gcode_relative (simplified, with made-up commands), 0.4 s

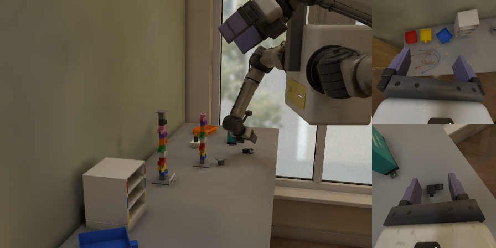R 129 -658 78, -53 -61 -59, -80 60 9, 60. L 325 388 608, 76 -16 -63, -40 -88 -26, 94. Base. Camera 419 1217 643, 1 -97 -25, -100 -1 0

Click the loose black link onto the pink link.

T1 G91 G1 X-0.3 Y-1.5 Z-3.7 A-0.6 B0.6 C-0.9 S59.8
